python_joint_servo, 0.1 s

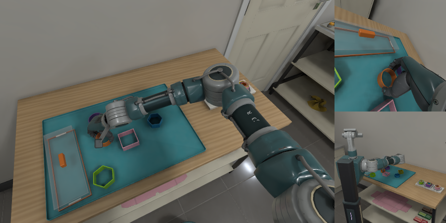R joints 82 40 -102 90 57 -43 46, 634 -97 852, 1 0 -100, 94 35 0, 54, tips 15 13 125, 24 82 126, 6 82 125, -10 41 63, -21 39 57. Torso joints 685. Base. Camera 231 10 1493, 36 -47 -80, -77 -64 3
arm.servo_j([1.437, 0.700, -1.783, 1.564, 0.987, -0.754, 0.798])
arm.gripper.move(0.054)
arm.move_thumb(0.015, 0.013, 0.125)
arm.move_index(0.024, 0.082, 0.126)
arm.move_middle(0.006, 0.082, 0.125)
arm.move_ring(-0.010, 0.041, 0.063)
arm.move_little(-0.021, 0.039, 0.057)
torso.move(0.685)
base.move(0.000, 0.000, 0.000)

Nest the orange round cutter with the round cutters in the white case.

arm.servo_j([1.474, 0.717, -1.785, 1.592, 1.017, -0.776, 0.789])
arm.gripper.move(0.040)
arm.move_thumb(0.016, 0.024, 0.124)
arm.move_index(0.024, 0.075, 0.126)
arm.move_middle(0.006, 0.075, 0.125)
arm.move_ring(-0.010, 0.041, 0.061)
arm.move_little(-0.020, 0.040, 0.055)
torso.move(0.684)
